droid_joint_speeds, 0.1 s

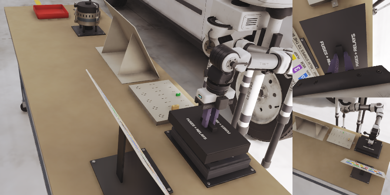R joints -106 101 77 103 76 100 91, 528 388 111, 0 0 -100, -100 -1 0, 17. Torso joints 589. Base. Camera 1095 1029 687, -39 -76 -52, -91 41 9

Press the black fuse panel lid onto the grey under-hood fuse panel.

[-0.08, -0.11, 0.11, 0.13, 0.12, -0.09, 0.00, 1.00, 0.000, 0.000, 0.000, 0.00]
